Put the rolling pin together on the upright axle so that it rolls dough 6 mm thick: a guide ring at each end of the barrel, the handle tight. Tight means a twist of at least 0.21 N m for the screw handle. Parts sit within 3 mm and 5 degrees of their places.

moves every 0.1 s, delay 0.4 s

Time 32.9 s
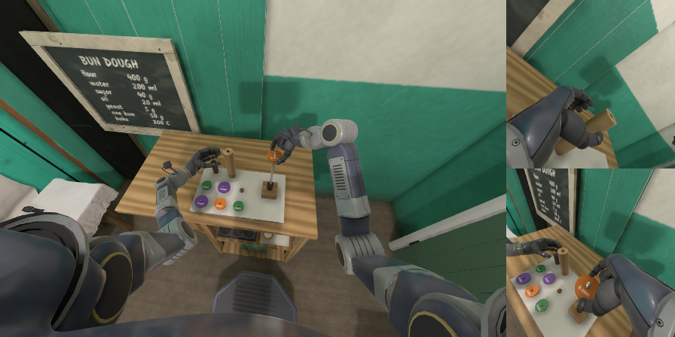C555 R514625355459590488472500596029t515516624i516575625m506545563r490543556l478542550e560624274 L455656376599499515515500401056t515489624i521418626m504417625r488417622l473415609e442628281 E508554

R501535499 L527500503
R501544499500500500500 L530500503t500496500i500504500m500504500r500504500l500503500
R501548498 L530499503t500495500m500505500r500505500l500504500
R500548499 L528499502i500505500m500505500r500505500l500504500
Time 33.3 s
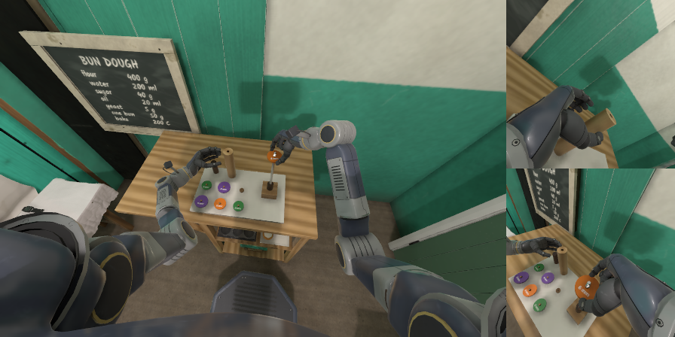C555 R514628355460591488472500596029t515516624i516575625m506545563r490543556l478542550e560625273 L456656377599499514514500401056t515489624i521418626m504417625r488417622l473415609e443628281 E508554

R500548499 L524499502t500496500i500505500m500505500r500505500l500504500
R500546498 L519499501t500496500i500506500m500505500r500505500l500504500
R500538498 L511499500t500496500i500506500m500505500r500505500l500504500
R500529499 Lt500496500i500506500m500505500r500505500l500504500
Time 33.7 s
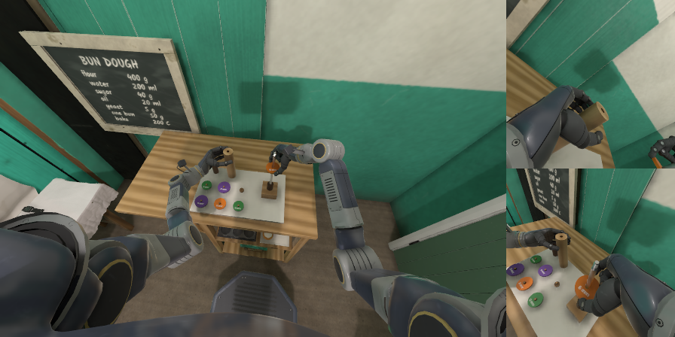C555 R514646355460591488471500596029t515516624i516575625m506545563r490543556l478542550e558629265 L469656379599499514514500401051t515486624i521421626m504421625r488420622l473418610e448629279 E508554

R500519499 Lt500496500i500506500m500505500r500505500l500504500
R500510499t501511499i501489498 Lt500496500i500507500m500505500r500505500l500504500
R500504499t500504500i500496500 Lt500496500i500507500m500505500r500505500l500504500
R500501499500499500500t500499500i500501500 Lt500496500i500507499m500505500r500505500l500504500
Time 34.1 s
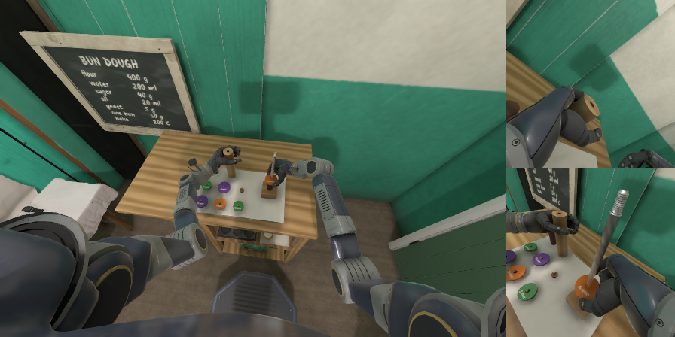C555 R514666354460591488471500596029t515516624i516575625m506545563r490543556l478542550e557631260 L477656380599500514514500401040t515481624i521427626m504427625r488426622l472423609e450630278 E508554

Rt500498500i500502500 Lt500496500i500507499m500505500r500505500l500505500
Rt500497500i500503500 Lt500496500i500506500m500505500r500505500l500505500
Rt500496500i500504500 Lt500495500m500505500r500505500l500505500
Rt500492500i500510500m500499505r500498504l500498503 Lt500495500i500505500m500505500r500505500l500506500
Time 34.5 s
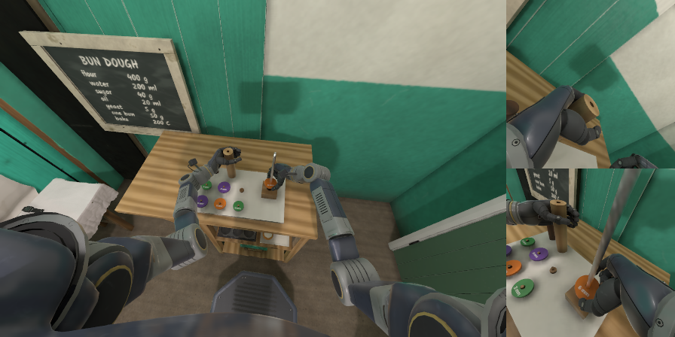C555 R514672355459591488472500596030t515515624i516576625m506545563r490543556l478542550e557631260 L477656380599499515515500401028t515477624i521436626m504433625r488432622l472428609e451630278 E508554

Rt500494500i500508500m500499506r500499503l501497504 Lt500495500i500506500m500505500r500505500l500506500
Rm500500506r500498507l500499504 Lt500495500i500506500m500505500r500505500l500506500
Rm500500506r500500504l501499503 Lt500501500i500500499m500505500r500505500l500506500
Rm500500506r500500503 Lt500499500m500505500r500505500l500506500
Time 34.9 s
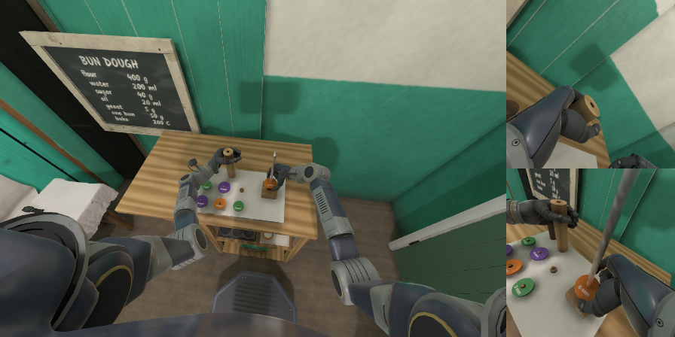C555 R514672355460591487471500596035t515512624i515579626m506545563r490543556l478542550e557631260 L477656380599499515515500401016t515472624i521443626m504439625r488438622l472434610e450630278 E508554

Rr500500502l500500502 Lt501494499i500507498m500500499r500508500l501501500
Rr500500502l500500502 Lt501489498i500508499m500500499l501503499
Rr500500502 Lt501484495i499511497m500501498
Rr500500502l501500502 Lt501483495i498512496l500502499
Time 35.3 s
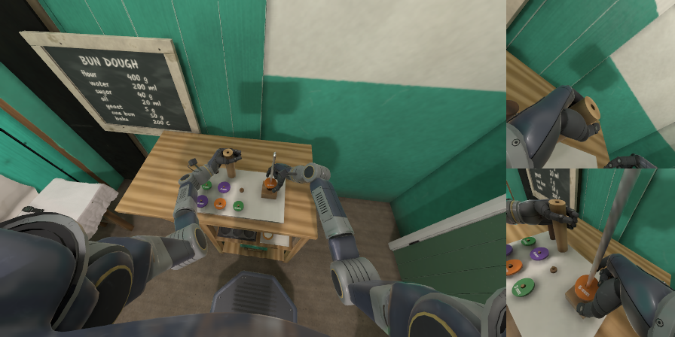C555 R514672355460591487471500596044t515506624i515587626m506544570r490541562l478540555e557631260 L477656380599499515515500401012t515471625i521444627m504445625r488445622l472441610e450630278 E508554

Li498513495
Rr500499501 Lt502486497
R502498500l500500501 L500498499t502487497
R510493502 L500489499
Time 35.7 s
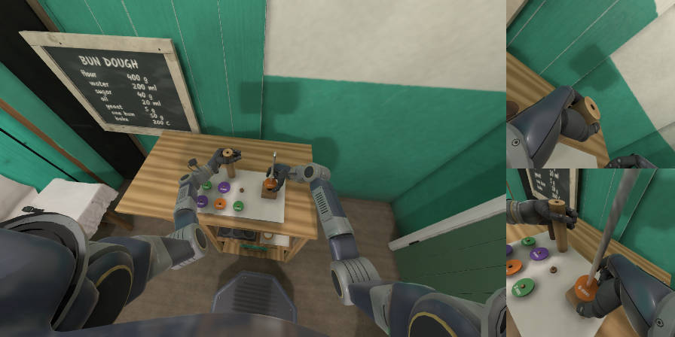C555 R514672354460591487471500596045t515506624i515587626m506544574r490541564l478539557e557631260 L477656380599499514514501401009t515469624i522445627m504447624r488452622l472443609e450629278 E508554

R520486504 L500477499
R527475500500496500500 L501470498
R528467495500492500500 L504467496500502500500
R527460490500489500500 L510464492500504500500
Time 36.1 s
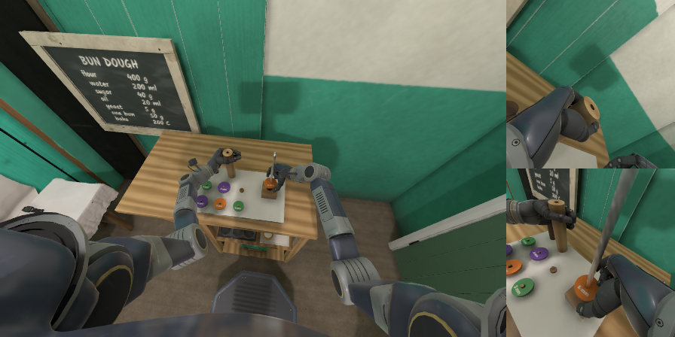C555 R515671355460591487471500596045t515506624i515587626m506544574r490540566l479539559e557631260 L477655380599500514514500401004t514468624i520450625m504448623r488452622l472443609e450629278 E508554

R525457486500486500500 L516460488501507500500
R524455485500485500500e519489516 L520459484502509500500
R523455484499485500500 L522457483502509500500
R522457484499485500500 L522457483501509500500l499500500
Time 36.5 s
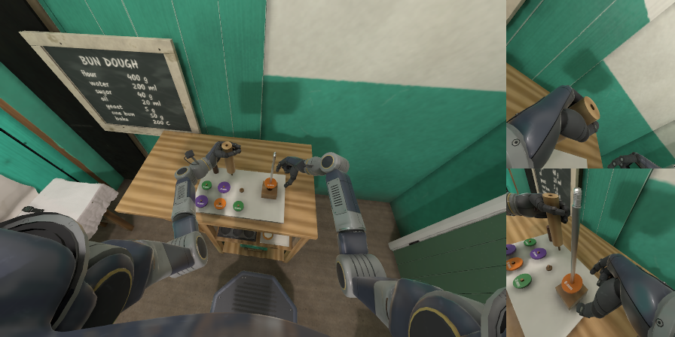C555 R526660355461591485463500593045t515506624i515587626m506544574r490540566l478539559e560630263 L478642379599499513513500401004t515468624i520450625m504448623r488452622l472443609e451631273 E508554

R520460486500486500500 L522457483502510499500
R516469489500489500500 L522457483502510499500
R511479492499492500500 L522457483502510500500
R505489495 L521457483502510500500
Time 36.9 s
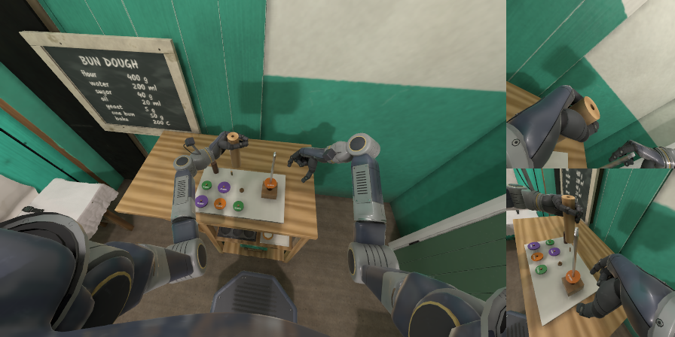C555 R536640348465591477444500583045t515506624i515587626m506544574r490540566l479539559e567626268 L487624372600500500500502400004t515468624i520450625m504448623r488452622l472443609e451632270 E508554

L521457483501509500500
L522457482501509500500
L522457482502510499500
L523458482502510499500
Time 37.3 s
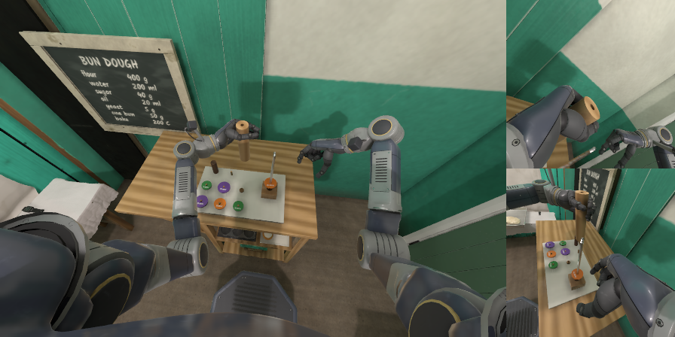C555 R543629344469591472433500574045t515506624i515587626m506544574r490540566l479539559e572621274 L497606365599499485485505401004t515468624i520450625m504448623r488452622l471443609e452632271 E508554

R500499499 L525462481502510500500
L529474477502509500500
L529487476501508500500
R499499498 L520501483501506500500
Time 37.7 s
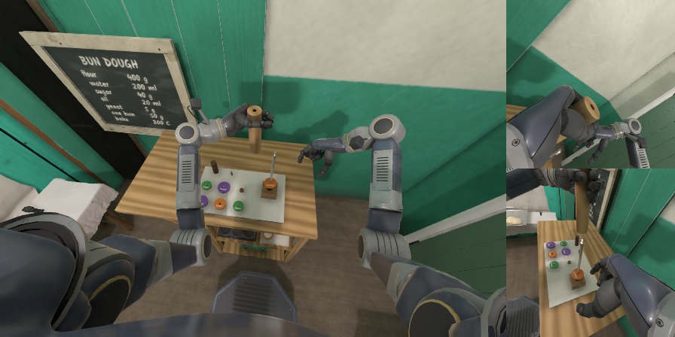C555 R543628344469591471433500574045t515506624i515587626m506544574r490540566l479539559e572620275 L507587357596499471471507405004t515468624i520450625m504448623r488452622l471443609e454629277 E508554

L508509492
L502508497
L499503499
hold
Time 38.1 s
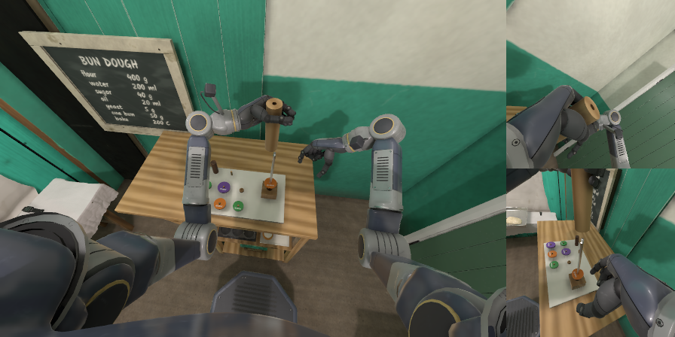C555 R543628344469591471433500574045t515506624i515587626m506544574r490540566l479539559e572620275 L519578347591500459459508409004t515468624i520450625m504448623r488452622l471443609e457627281 E508554

hold
hold
hold
hold
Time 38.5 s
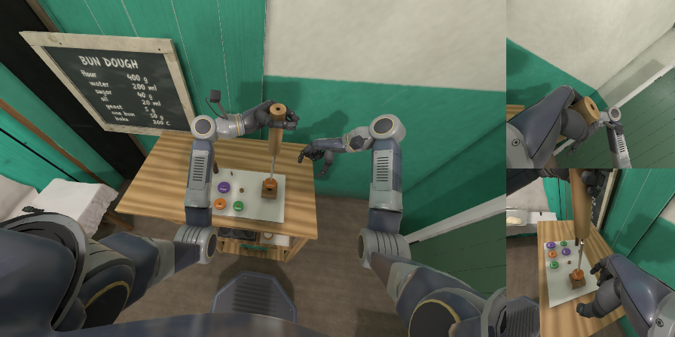C555 R543628344469591471433500574045t515506624i515587626m506544574r490540566l479539559e572620275 L520581346591500458458509410004t515468624i520450625m504448623r488452622l471443609e457628279 E508554

R498499499
L499499498
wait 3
L500500500
L501501501499500500500
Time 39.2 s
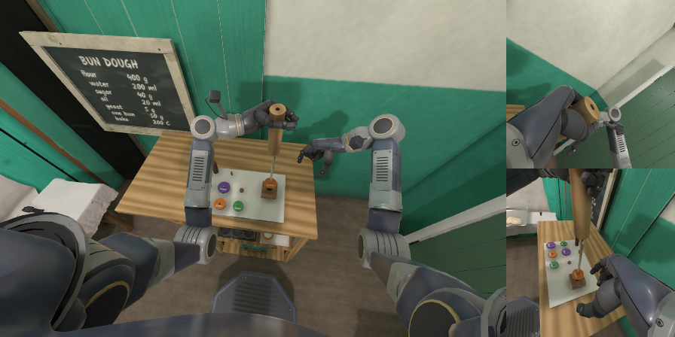C555 R543628344469591471433500574045t515506624i515587626m506544574r490540566l479539559e572620275 L520581346591500458458509410004t515468624i520450625m504448623r488452622l471443609e457628279 E508554

L503502501498500501500
L503502501498500501500
L502503501
L500504500
L499504499
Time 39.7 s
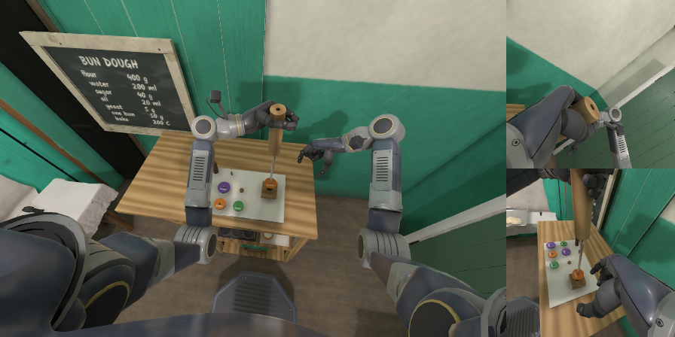C555 R543628344469591471433500574045t515506624i515587626m506544574r490540566l479539559e572620275 L521582347591499458458508410004t515468624i520450625m504448623r488452622l471443609e457628279 E508554

L499505498
L499505498
L499504498
L499504497
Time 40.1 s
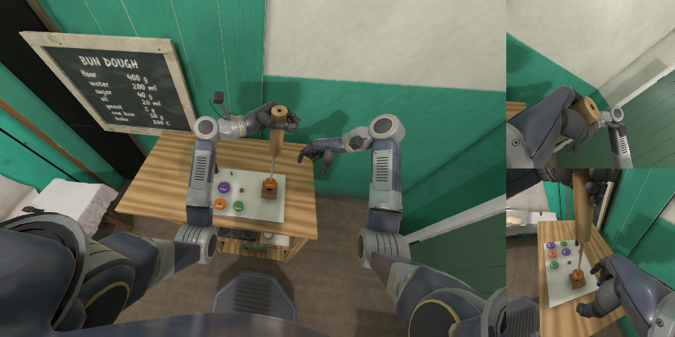C555 R543628344469591471433500574045t515506624i515587626m506544574r490540566l479539559e572620275 L522583348591499458458506410004t515468624i520450625m504448623r488452622l471443609e457628279 E508554

L499505497i500509497l499501500
L499504497
L499504498
L499505499
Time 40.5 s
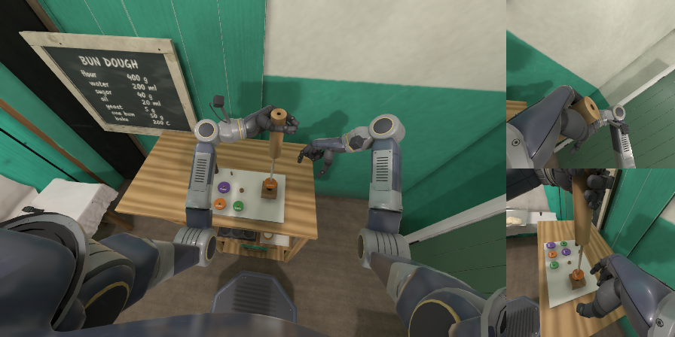C555 R543628344469591471433500574045t515506624i515587626m506544574r490540566l479539559e572620275 L521586347591499458458506410004t515468624i520450625m504448623r488452622l471443609e457629278 E508554

L499505499
L499504499i498512495l501501500
hold
hold
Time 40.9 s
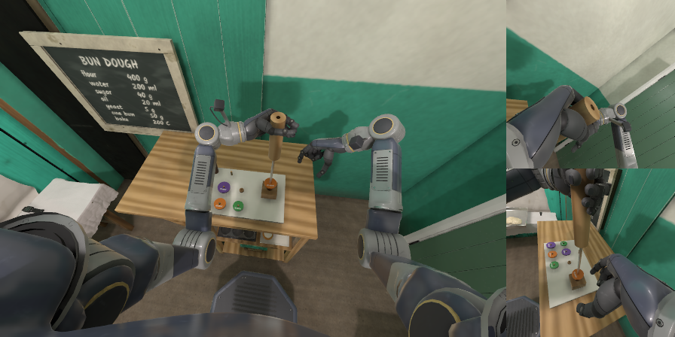C555 R543628344469591471433500574045t515506624i515587626m506544574r490540566l479539559e572620275 L521588347591499458458506410005t515468624i522448626m504448623r488452622l470443609e457629277 E508554

hold
L502505505496500502500
L505514510493500504500
L504528508495500503500
L502541503498500502500
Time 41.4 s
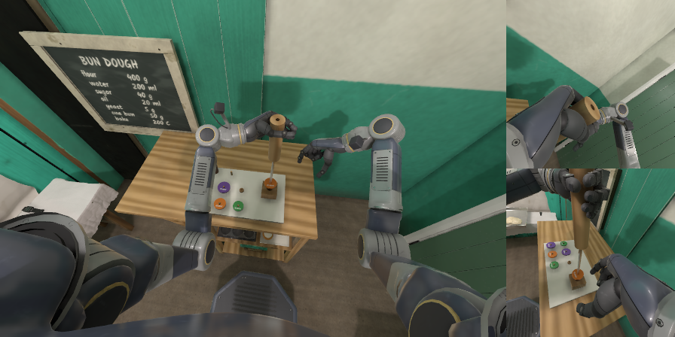C555 R543628344469591471433500574045t515506624i515587626m506544574r490540566l479539559e572620275 L521590347591499458458506410003t515468624i522451624m504448623r488452622l471443609e456630276 E508554

L500548499
L499549498
L499549499
L499547499
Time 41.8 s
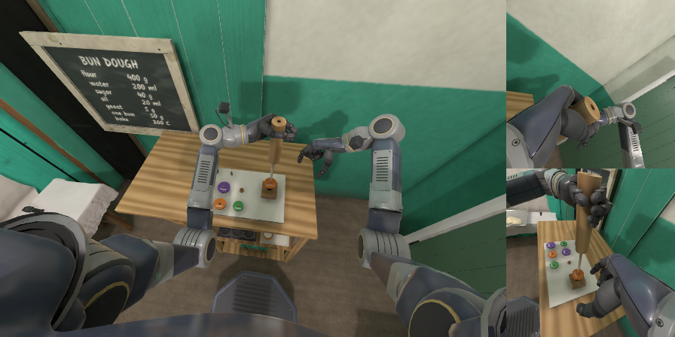C555 R543628344469591471433500574045t515506624i515587626m506544574r490540566l479539559e572620275 L523597350591499458458498409003t515468624i522452624m504448623r488452622l471443609e457629277 E508554

L499539499
L499530499
L499519499i498508497l501502500
L499511498500500500500t501490498i498506498l501501500
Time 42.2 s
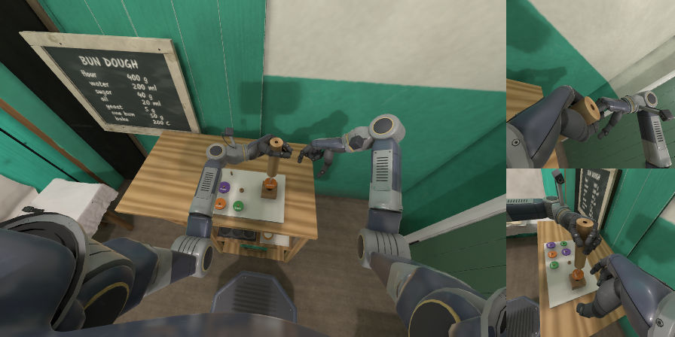C555 R543628344469591471433500574045t515506624i515587626m506544574r490540566l479539559e572620275 L523619351591500458458498410003t515468624i522452624m504448623r488452622l471443609e455631272 E508554

L500504499t500497499i500502499
L500501499500499500500t500501500i500501499m500499500r500499500l500499500
Lt500501500i501499499m500497500r500497500l500498500
L499499499500500501500t500502500i501497500m500496500r500496500l500498500
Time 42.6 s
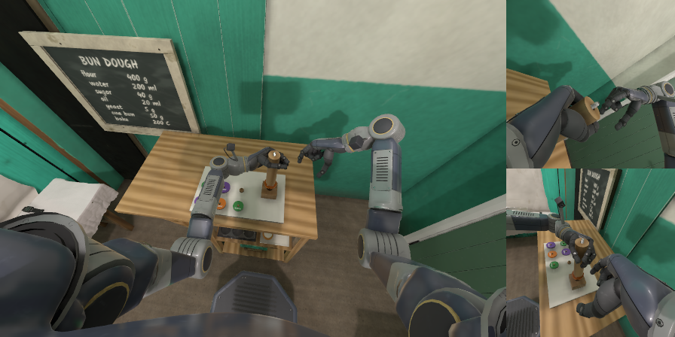C555 R543628344469591471433500574045t515506624i515587626m506544574r490540566l479539559e572620275 L523633351591499458458498409004t515468624i522451625m504448623r488452622l471443609e455631271 E508554

Lt500503500i501496500m500495500r500495500l500498500
Lt500512500i500483500m500486501r500485500l500487500
Lt501519500i500479501m500477502r500473501l500480500
Lt501517500i499475501m500481502r500477500l500479500
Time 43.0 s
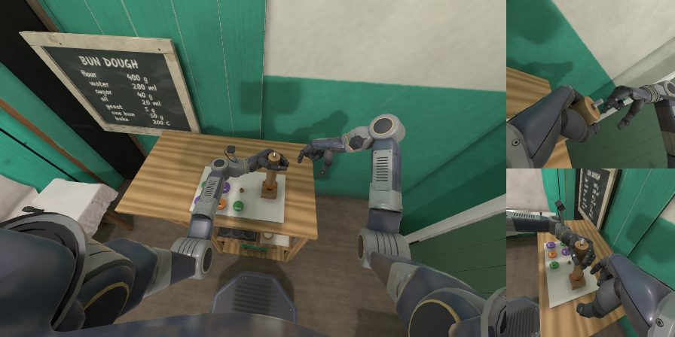C555 R543628344469591471433500574045t515506624i515587626m506544574r490540566l479539559e572620275 L523634351591499458458498409007t515471624i522450624m504447623r488451622l471442610e455631271 E508554

Lt500508501i499483501m500485501l501488499
Lt500501500r500491499l501493499
hold
hold
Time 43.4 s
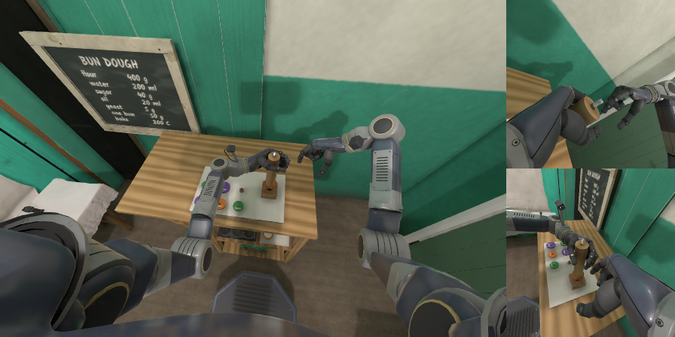C555 R543628344469591471433500574045t515506624i515587626m506544574r490540566l479539559e572620275 L523634351591500458458497409033t515481624i523435625m504433624r488436622l471430610e455631271 E508554

L500485498501500503500t500494500i499505500m500505500r500505500l500505500
L500469498503499508500r500505500
L499456499505499512500t500499500i500501500m500501500r500505500
L498448499505499514500t500495500i500502500m500501500
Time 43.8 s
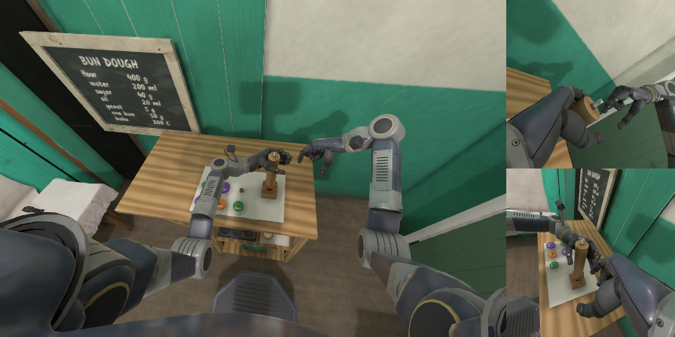C555 R543628344469591471433500574045t515506624i515587626m506544574r490540566l479539559e572620275 L523634351591500458458497409056t515489624i522418626m504418625r488418622l472416609e455631272 E508554

L497447500506498516500t500499500m500502500
R498498498 L493452502506498517500t500495500i500504500
R490493495500501500500 L486464504506498517500t500501500i500501500m500501500
R479486492500502500500 L478479507506498517500t500501500
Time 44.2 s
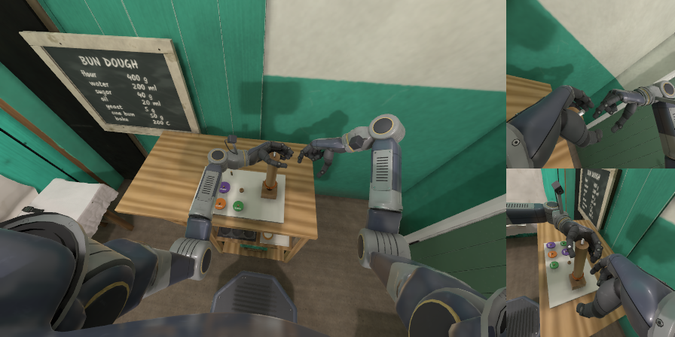C555 R543628344469591471433500574045t515506624i515587626m506544574r490540566l479539559e572620275 L523623351591511459459496409047t515484624i521422626m504422625r488422622l472421609e454631272 E508554

R469478488500503500500 L470496510506499517500
R462474485500504500500 L463509513506499517500
R458473484500505500500 L460520515506498517500
R456475484500506500500 L459525515506498516500
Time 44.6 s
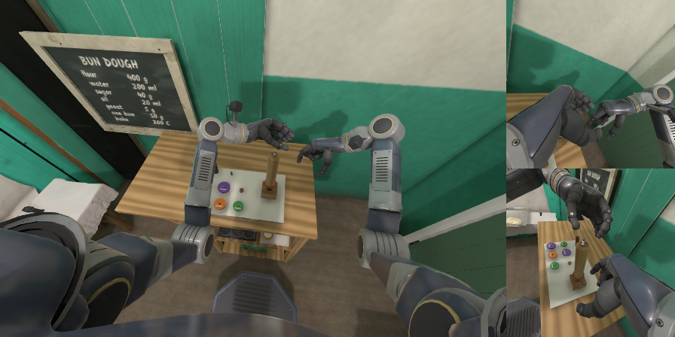C555 R541627343469591472433500574045t515506624i515587626m506544574r490540566l479539559e571621274 L519604352586537464464494407042t515481624i521425626m504424625r488423622l472421609e455627281 E508554

R454485486500506500500 L459527515506499516500
R452497488500506501500 L459527515506499516500
R454512492500506501500 L459527515506498516500
R458525496500506500500 L459527515506498516500
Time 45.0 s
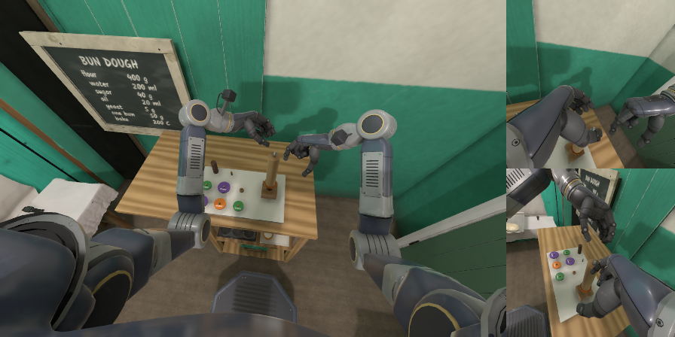C555 R526617337467591474438500578045t515506624i515587626m506544574r490540566l479539559e567622275 L504608358573561471468493405044t515483624i521424626m504424625r488423622l472421609e452625288 E508554

R464535499500506500500 L460527515506498516500
R469540501500505500500 L460527515506498516500
R472543502501505500500 L461528515506498516500
R472543503501505500500 L461528515506498516500
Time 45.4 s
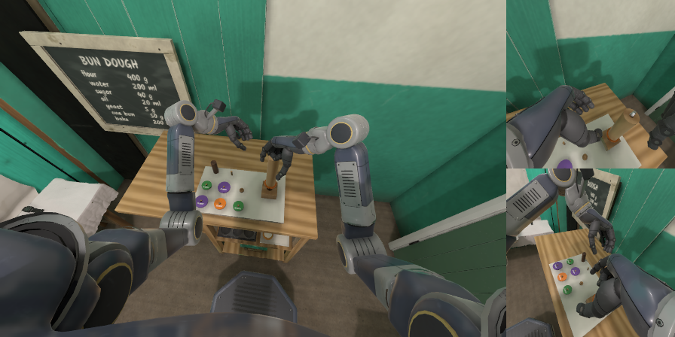C555 R505615333465591477445500584045t515506624i515587626m506544574r490540566l479539559e560624274 L485621365557579479472494404044t515483624i521424626m504424625r488423622l472421609e447625288 E508554

R471543503501505501500 L460528515506498516500
R471543503501505501500 L460527515506498516500
R472543503500505500500 L462527515506498516500
R472542503500506500500 L465525514505498515500
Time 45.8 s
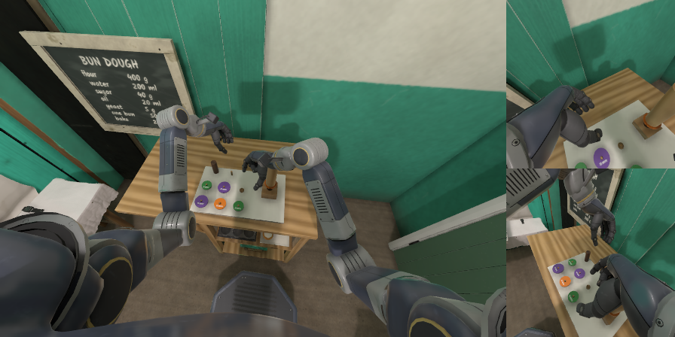C555 R490632333463591479452501588045t515506624i515587626m506544574r490540566l479539559e555629265 L466634373536592487476496403044t515483624i521424626m504424625r488423622l472421609e442625288 E508554

R472543503501506500500 L472520510504499512500
R472543503501505500500 L482513507503499508500
R473541503501505500500 L491506503502499504500
R475537503501505500500
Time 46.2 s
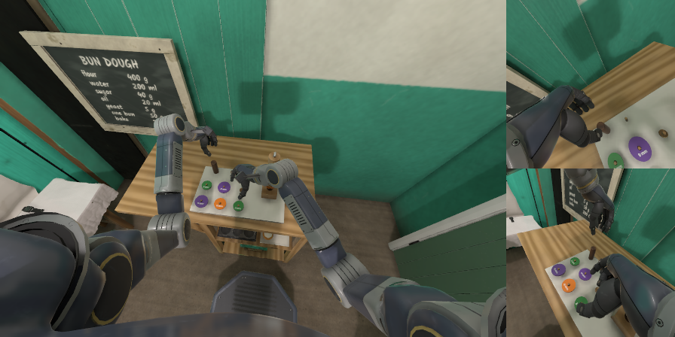C555 R477651335462591482458501591045t515506624i515587626m506544574r490540566l479539559e552631261 L448647380513599496479499402044t515483624i521424626m504424625r488423622l472421609e439626286 E508554

R481529502501504500500
R488520501501503500500
R495509501
hold
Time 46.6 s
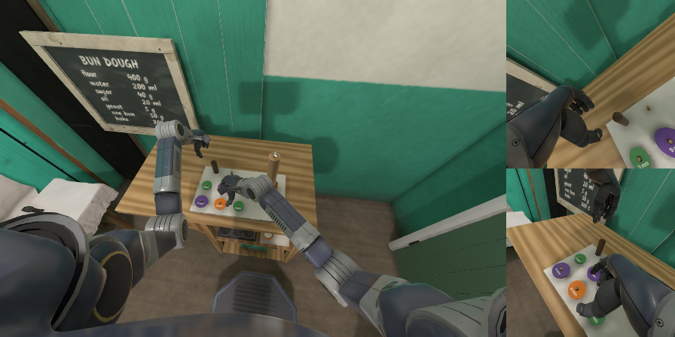C555 R464670336461591485465501594045t515506624i515587626m506544574r490540566l479539559e548631262 L438654384501600500481500402044t515483624i521424626m504424625r488423622l472421609e438626286 E508554

hold
hold
R501500499
hold
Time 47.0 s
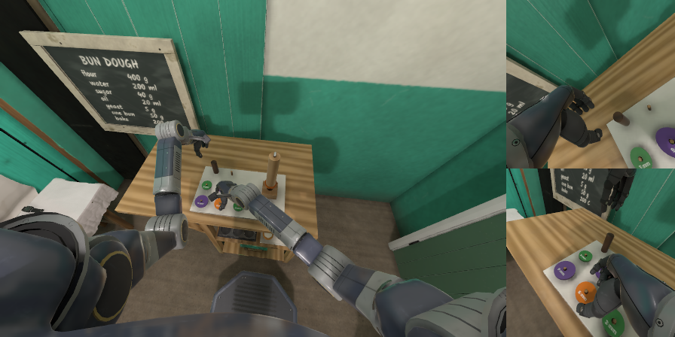C555 R458679337460591487469500595045t515506624i515587626m506544574r490540566l479539559e544630264 L438654384501600500481500402044t515483624i521424626m504424625r488423622l472421609e438626285 E508554

hold
hold
R502499499
L502499499
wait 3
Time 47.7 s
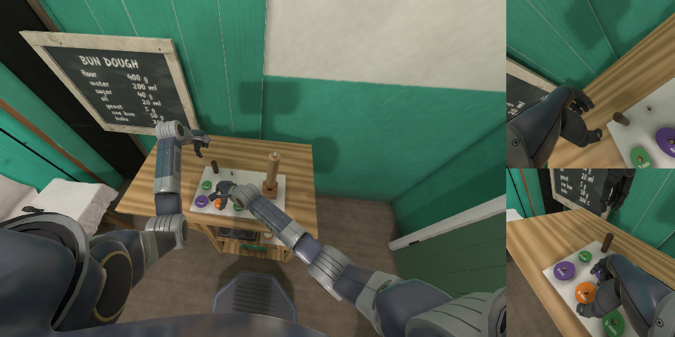C555 R458679337460591487469500595045t515506624i515587626m506544574r490540566l479539559e544630264 L438654384501600500481500402044t515483624i521424626m504424625r488423622l472421609e438626286 E508554

R501511500e502498505
R501522500
R502523500
R501518500t500504500i500497500
R501510499i500496500
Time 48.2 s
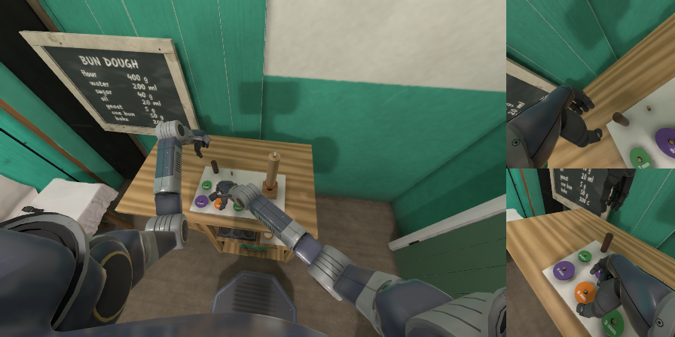C555 R458679337460591487469500595045t515506624i515587626m506544574r490540566l479539559e544630264 L438654384501600500481500402044t515483624i521424626m504424625r488423622l472421609e438626286 E508554

Rt500504500
Rt500504500i500496500
Rt500504500i500496500
Rt500504500i500496500
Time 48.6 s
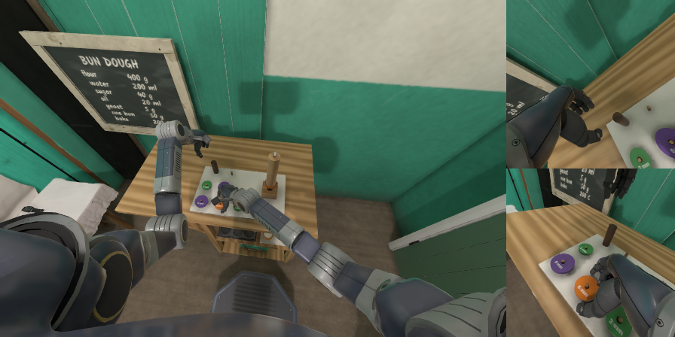C555 R458689338460591487469500595044t515507624i515587626m506544574r490540566l479539559e544629266 L438654384501600500481500402044t515483624i521424626m504424625r488423622l472421609e438626285 E508554

Rt500503500i500495500 L501499499
Rt500503500i500495500
R500499499t500504500i500495500
Rt500499500i500499500
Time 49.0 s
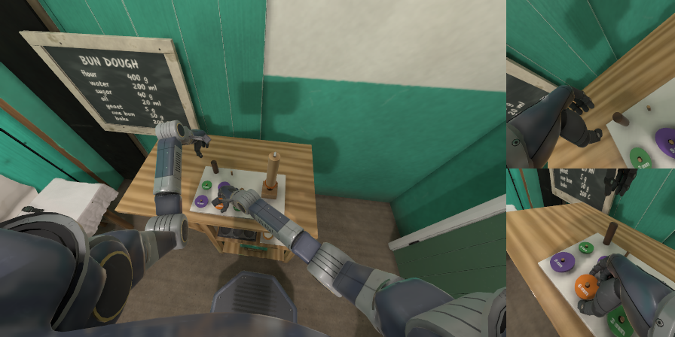C555 R458690338460591487469500595036t515512624i516581626m506544574r490540566l479539559e544629266 L438654384501600500481500402044t515483624i521424626m504424625r488423622l472421609e438626286 E508554

Rt500505499i500494499m500500499
Rt501511499i501489498m500500497r500500497l500500498
Rt501515498i501485497l501500497
R501497499m500500497r500500497
R501487499t501516498i501485498m500500497r500500497l501501498
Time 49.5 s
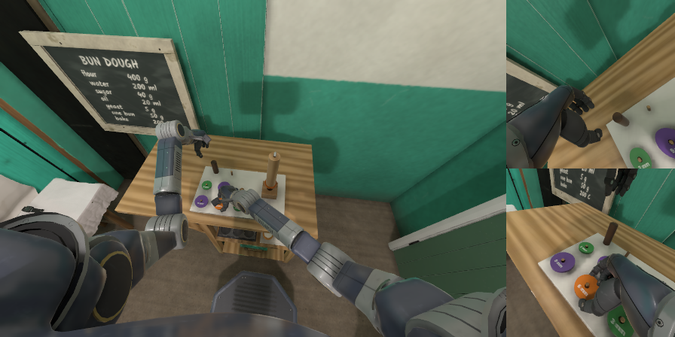C555 R458690338460591487469500595031t515514625i515577626m506544574r490540566l479539559e544629266 L438654384501600500481500402044t515483624i521424626m504424625r488423622l472421609e438626286 E508554

R502475499m500500497r500500497l501500498
R507465498500502501500m500500497l500500498
R512458497500503502500i502485497m500500497r500500497l500500498
R516453496499504502500
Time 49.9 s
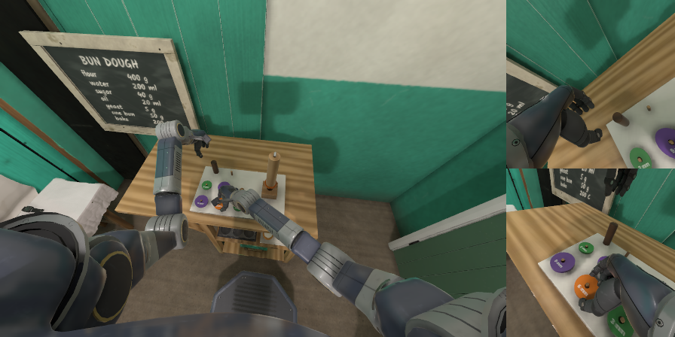C555 R458689338460591487469500595029t515516624i515575625m506544571r490540563l479539557e544629266 L438654384501600500481500402044t515483624i521424626m504424625r488423622l472421609e438626285 E508554

R519450496499505501500m500500497r500501497l500501498 L502500499
R519449496500505501500 L506506498500499500500
R519449496500505502500 L511514497500497500500
R519449496499505502500m500501498r500501499l500501498 L515521497500496500500
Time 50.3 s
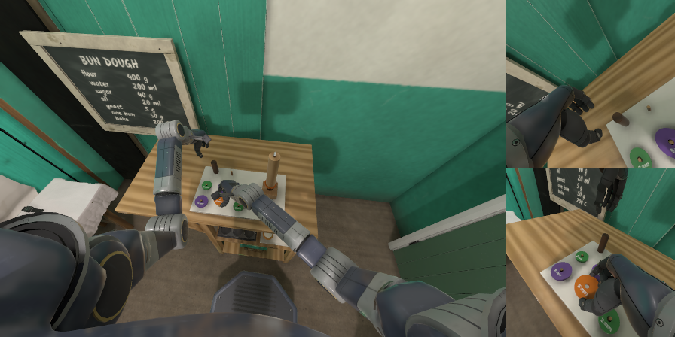C555 R461675337458590489472499596029t515516624i515576626m506544567r490540560l479540554e546630263 L438654384501600500481500402044t515483624i521424626m504424625r488423622l472421609e438626285 E508554

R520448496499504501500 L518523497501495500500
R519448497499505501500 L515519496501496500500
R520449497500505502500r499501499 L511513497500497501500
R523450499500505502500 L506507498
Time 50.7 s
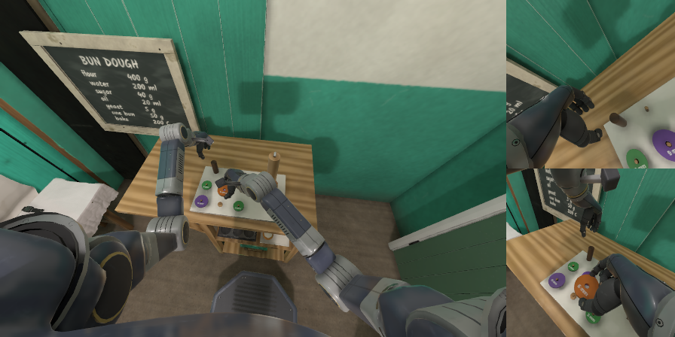C555 R469653336455589492480499598029t515516624i515576625m506544564r490541557l479541552e549632259 L441657384501600500483500401044t515483624i521424626m504424625r488423622l472421609e439627284 E508554

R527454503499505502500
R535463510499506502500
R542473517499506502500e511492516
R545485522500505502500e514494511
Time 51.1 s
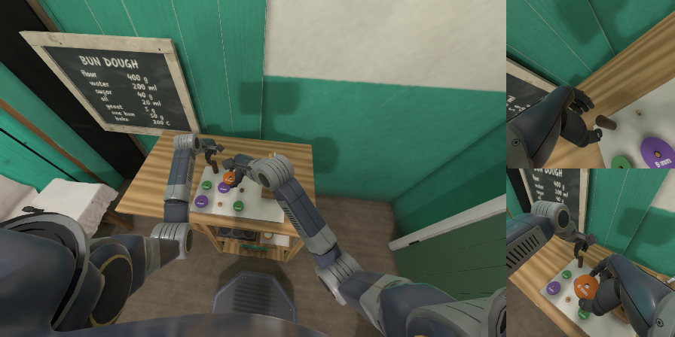C555 R477630335452588495488499599029t515516624i515575625m506545563r490542556l478542551e549630263 L447665383500600500489500401044t515483624i521424626m504424625r488423622l472421609e442628281 E508554

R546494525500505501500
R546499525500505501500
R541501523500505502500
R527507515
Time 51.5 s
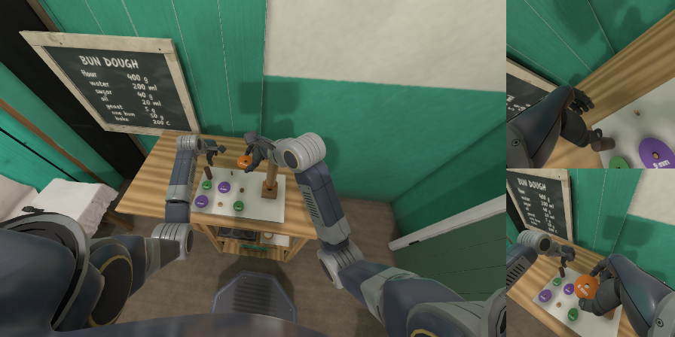C555 R492614340449586499497500600029t515516624i515575625m506545563r490542556l478542551e551627270 L447666383500600500489500401044t515483624i521424626m504424625r488423622l472421609e442629281 E508554

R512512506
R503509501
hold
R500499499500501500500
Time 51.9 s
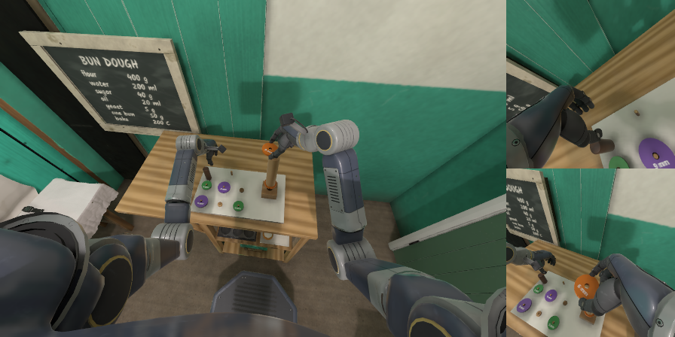C555 R511613352447585502505500600029t515516624i515575625m506545563r490542556l478542551e556626272 L447666383500600500489500401044t515483624i521424626m504424625r488423622l472421609e442629281 E508554

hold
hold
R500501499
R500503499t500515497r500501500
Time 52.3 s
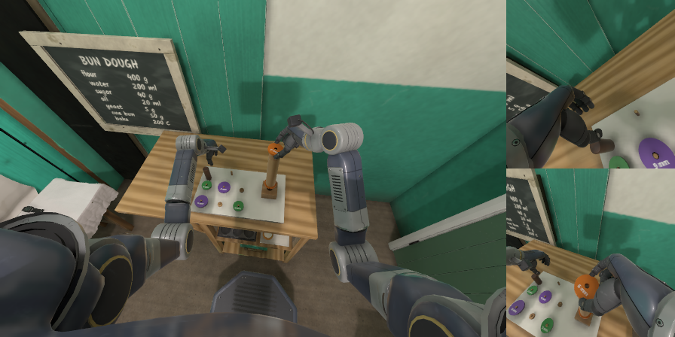C555 R514617354447585503505500600029t515516624i515576625m506545563r490542556l478542551e557627270 L447666383500600500489500401044t515483624i521424626m504424625r488423622l472421609e442629281 E508554

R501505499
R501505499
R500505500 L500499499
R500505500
